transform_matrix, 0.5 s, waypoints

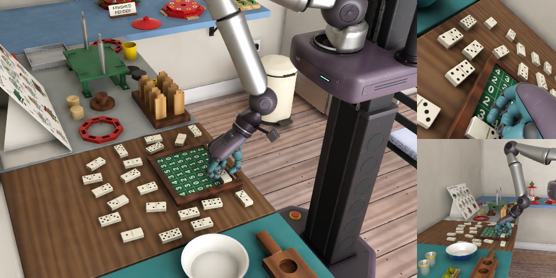R 398 25 17, 0 0 -100, 100 1 0, 15, tips 18 26 107, 18 68 108, 6 44 74, -10 39 65, -21 39 59. Base. Camera 910 896 869, -38 -72 -58, -89 45 3
matrix: -0.007 1.000 0.001 0.398 1.000 0.007 -0.004 0.025 -0.004 0.001 -1.000 0.017; gripper: 0.015; thumb: 0.018 0.026 0.107; index: 0.018 0.068 0.108; middle: 0.006 0.044 0.074; ring: -0.010 0.039 0.065; little: -0.021 0.039 0.059
base: 0.000 0.000 0.000

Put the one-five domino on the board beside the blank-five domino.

matrix: 0.002 1.000 -0.007 0.455 1.000 -0.002 0.004 -0.006 0.004 -0.007 -1.000 0.045; gripper: 0.038; thumb: 0.014 0.011 0.114; index: 0.015 0.083 0.115; middle: 0.006 0.044 0.073; ring: -0.010 0.039 0.066
